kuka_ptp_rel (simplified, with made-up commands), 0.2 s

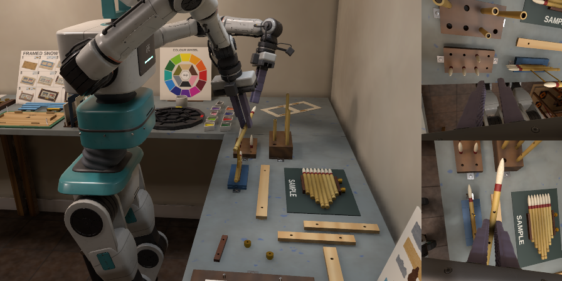R joints 129 4 -126 107 -72 42 16, 433 41 191, 25 18 -95, 94 -29 19, 11. L joints 99 52 -98 85 -63 92 -135, 461 258 206, -23 -28 -93, 24 -94 22, 24. Torso joints 394. Base. Camera 447 -1201 628, -9 92 -37, 100 9 -3

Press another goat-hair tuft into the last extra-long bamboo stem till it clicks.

R: PTP_REL {A1 -5.11, A2 -1.16, A3 3.19, A4 -7.22, A5 7.72, A6 10.47, A7 -14.57}
R: GRIP(0.0)
L: PTP_REL {A1 -0.60, A2 6.39, A3 -1.87, A4 10.75, A5 -9.50, A6 -3.99, A7 -1.84}
